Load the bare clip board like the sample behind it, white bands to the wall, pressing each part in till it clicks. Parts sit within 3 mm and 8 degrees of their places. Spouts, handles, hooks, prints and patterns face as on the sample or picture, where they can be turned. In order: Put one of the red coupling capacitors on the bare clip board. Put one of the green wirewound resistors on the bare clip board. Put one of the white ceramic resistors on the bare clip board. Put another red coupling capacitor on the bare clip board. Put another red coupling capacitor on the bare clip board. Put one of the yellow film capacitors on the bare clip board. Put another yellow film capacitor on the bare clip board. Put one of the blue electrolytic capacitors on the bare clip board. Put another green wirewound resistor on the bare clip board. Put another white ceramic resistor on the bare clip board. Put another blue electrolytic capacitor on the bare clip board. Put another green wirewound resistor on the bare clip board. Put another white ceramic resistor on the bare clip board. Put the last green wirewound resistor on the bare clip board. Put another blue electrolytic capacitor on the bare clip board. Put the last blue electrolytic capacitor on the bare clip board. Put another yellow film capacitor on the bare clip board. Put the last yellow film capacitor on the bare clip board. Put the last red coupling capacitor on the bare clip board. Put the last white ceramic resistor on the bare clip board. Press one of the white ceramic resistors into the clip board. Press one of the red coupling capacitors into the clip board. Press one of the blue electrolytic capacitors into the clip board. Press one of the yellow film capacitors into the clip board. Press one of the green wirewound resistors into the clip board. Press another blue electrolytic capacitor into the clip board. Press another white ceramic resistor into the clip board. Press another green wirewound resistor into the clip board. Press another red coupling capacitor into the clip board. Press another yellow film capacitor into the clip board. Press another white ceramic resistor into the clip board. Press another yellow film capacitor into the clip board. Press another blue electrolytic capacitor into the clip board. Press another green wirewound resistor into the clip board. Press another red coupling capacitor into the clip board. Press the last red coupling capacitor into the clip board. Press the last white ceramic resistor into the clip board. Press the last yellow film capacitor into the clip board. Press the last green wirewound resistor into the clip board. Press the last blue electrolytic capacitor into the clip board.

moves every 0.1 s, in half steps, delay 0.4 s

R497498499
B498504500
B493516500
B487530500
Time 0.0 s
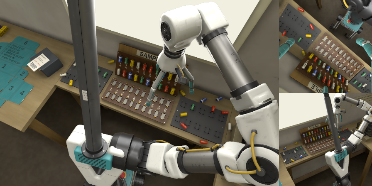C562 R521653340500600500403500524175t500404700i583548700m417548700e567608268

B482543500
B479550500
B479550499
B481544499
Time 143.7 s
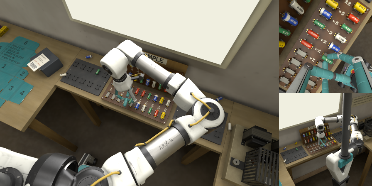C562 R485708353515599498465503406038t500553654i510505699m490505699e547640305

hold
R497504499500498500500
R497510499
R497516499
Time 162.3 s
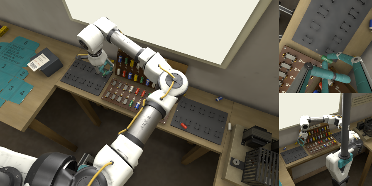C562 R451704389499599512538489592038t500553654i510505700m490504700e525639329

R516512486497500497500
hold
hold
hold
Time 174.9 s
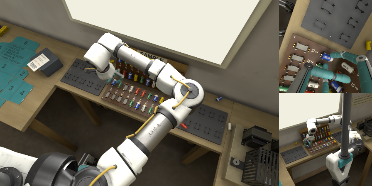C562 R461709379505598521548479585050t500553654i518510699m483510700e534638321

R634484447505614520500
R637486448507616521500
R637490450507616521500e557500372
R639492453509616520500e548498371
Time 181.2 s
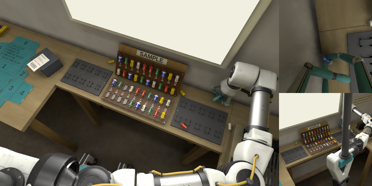C562 R598712359513597518414520453039t500553654i511506699m489506700e562640258

R356482488478384495500e499494518
R357486489479384496500
R359488493479384498500
R358492496480384500500
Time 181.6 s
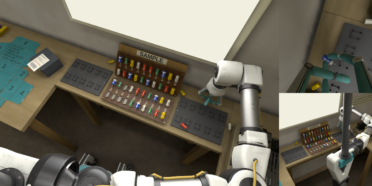C562 R578706354511598514449518416039t500553654i511506699m489506700e562639255

R359492499483382501500
R359492499484382503500
R362494500485382505500e491500563
R363494502485384507500
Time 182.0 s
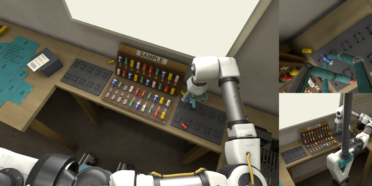C562 R555704352507599508511507401039t500553654i511506699m489506700e562638258

R365496506485384507500
R363496507489384509500
R364498508490382511500
R366500509490382513500
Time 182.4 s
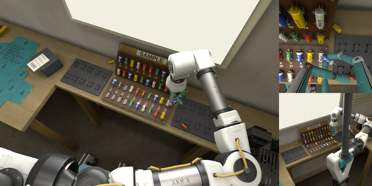C562 R532704352504600502569499428039t500553654i511506699m489506700e561639268

R367500511491382515500e465506592
R368502513491384515500
R368502513493384518500
R370506514496386520500
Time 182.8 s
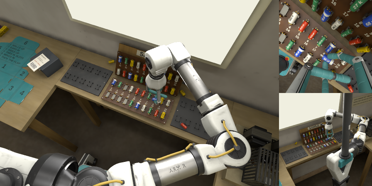C562 R511703352500600496599499485039t500553654i511506699m489506700e558639281

R377508513496392520500
R394512512497408519500
R416514509498428514500
R445512505500454509500
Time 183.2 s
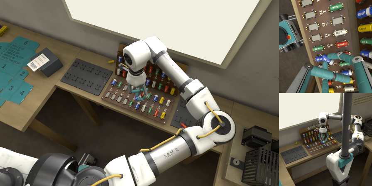C562 R492704354497600491591506540039t500553654i511506699m489506700e551640297

R472506501501476506500
hold
hold
hold
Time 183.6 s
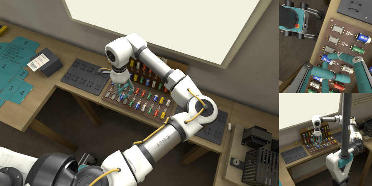C562 R472706356494599485550516585039t500553654i511506699m489506700e543644310

hold
hold
hold
hold
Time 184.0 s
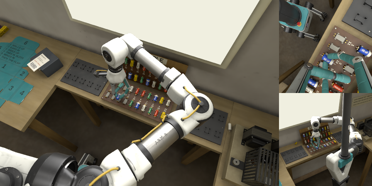C562 R468707356493599484540517590039t500553654i511506699m489506700e541645312

R499500498
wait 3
R497504497499498498500
R497512497499496498500
R497516497
R497518499
R499516498
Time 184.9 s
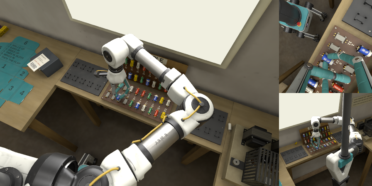C562 R468707356493598484540517590039t500553654i511506699m489506700e542645312

R499512498
hold
hold
hold
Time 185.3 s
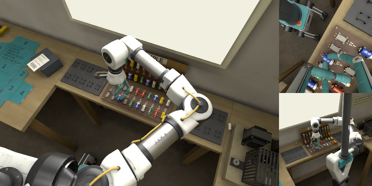C562 R468710356494598484539517591039t500553654i511506699m489506700e541646312

R497498499i507504500m493504500
Ri513507500m487507500
hold
Ri506503500m494503500
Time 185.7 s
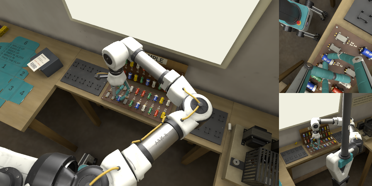C562 R469711356494598484539517591040t500553654i511506699m489506700e541647312

Ri498499501m501501501
Ri492497501m507498501
Ri488496500m512497500
Ri495498500m515496499
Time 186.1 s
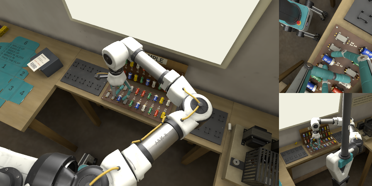C562 R469711356494598484539517591054t500553654i521511699m479511699e541647312

Ri501500500m509498499
Ri505502499m499500499
Ri506503499m493501498
Ri503501500m489502497
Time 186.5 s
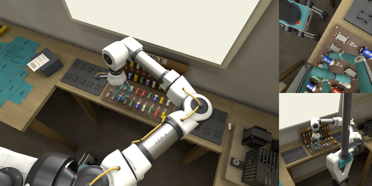C562 R469711356494598484539517591044t500553654i513508700m486509700e541647312

Ri499500500m493502499
Rm499501501
R497496499m503500502
R497488499
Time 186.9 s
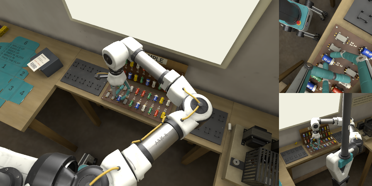C562 R469711356494598484539517591049t500553654i519511699m484509699e541647312

R497476499
R500454496500508500500m501500500e508476494
R504436489501520497500
R514420478500546496500
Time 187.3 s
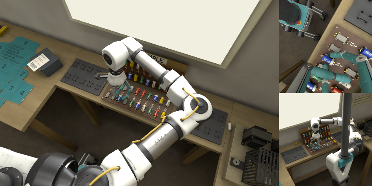C562 R468711356494598484539517591050t500553654i517510699m481510699e541647312

R524412465499572494500
R531418457499592494500
R536430453499604492500
R539444454497608493500
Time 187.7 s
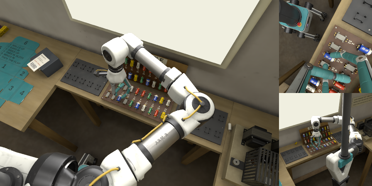C562 R469704356493599484544517588050t500553654i517510699m482510700e542644312

R539454454495612494500e544474421
R540462458494612496500
R541468460493614499500
R543474463493612499500
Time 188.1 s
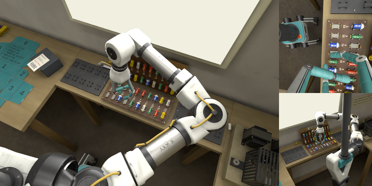C562 R474692350490599489581515556050t500553654i517510699m482510700e548638304

R546478466491612500500
R545480469490612502500
R546484471488612503500
R548486474488612503500e523496413
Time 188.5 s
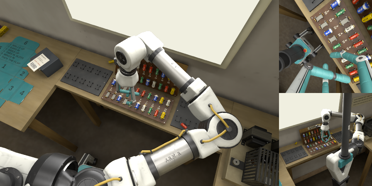C562 R481686343486599493599514497050t500553654i517510699m482510700e554634292

R549488478487612506500e518494413
R551490482485612507500
R552494483486612508500
R553496487484612509500
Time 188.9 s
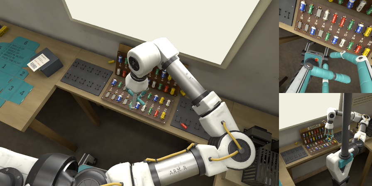C562 R488684339482598498579513440050t500553654i517510699m482510700e559634279

R555498491483612510500
R557500494483610512500
R558502498482610513500
R560506502481610515500
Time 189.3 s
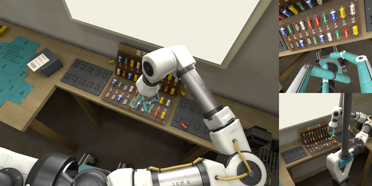C562 R497682336478598503528509404050t500553654i517510699m482510700e561633266

R562506505479610516500
R563508509480610518500
R565512513478608519500
R566514516478608519500
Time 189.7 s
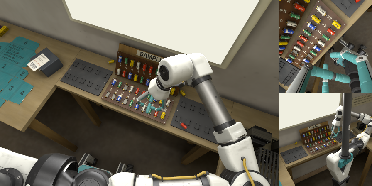C562 R505683336475597507475501403050t500553654i517510699m482510700e562634255

R568518520477608521500
R571522525475608522500
R574524528474606525500
R575530535474606525500
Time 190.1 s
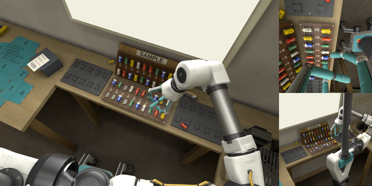C562 R516684338471595513420484442050t500553654i517510699m482510700e562635247

R577536540472606526500
R579546546471606528500
R582556555471604528500
R584572565473596527500e504506544
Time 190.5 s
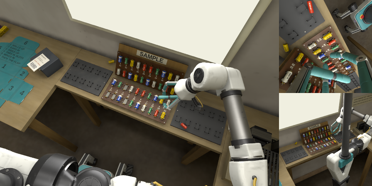C562 R528688343468593517405467499050t500553654i517510699m482510700e562636243

R580582572476586524500e503508560
R565582567481562517500e500514559
R546572554489540509500
R526550534495520504500
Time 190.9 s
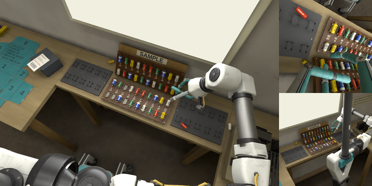C562 R541696351465591522428459556050t500553654i517510699m482510700e562638245

hold
hold
hold
hold
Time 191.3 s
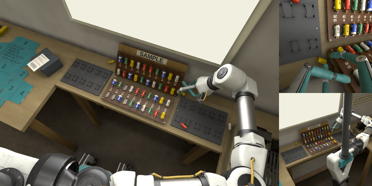C562 R550708361463590524454460579050t500553654i517510699m482510700e562640255

hold
R503506503
R510516509
R510526509
R504528505
R500524500
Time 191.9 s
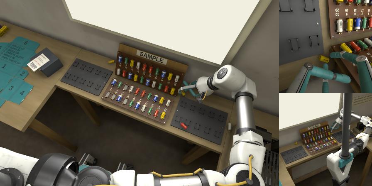C562 R552711363464590525457460581050t500553654i517510699m482510700e562641257

R497516499
hold
R497504499
hold
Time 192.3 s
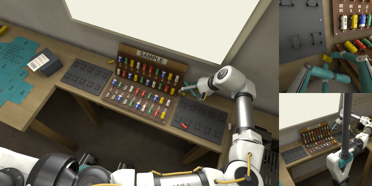C562 R554715365463590525457460581050t500553654i517510699m482510700e562642258

hold
hold
hold
Ri494496500m506497500
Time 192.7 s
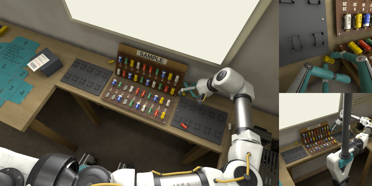C562 R554717365464590525457460581050t500553654i517510699m482510700e562642259

hold
hold
Rm503498500
Ri496499500m504498499
Ri495499500m505497499
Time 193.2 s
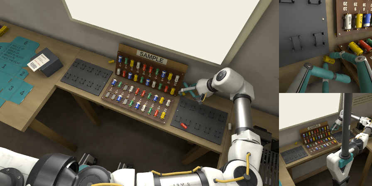C562 R554718365464590525457460581045t500553654i514508699m486508700e562642259

Ri493499499m506497498
Ri492499498m506497498
Ri492499497m507497497
Ri491499496
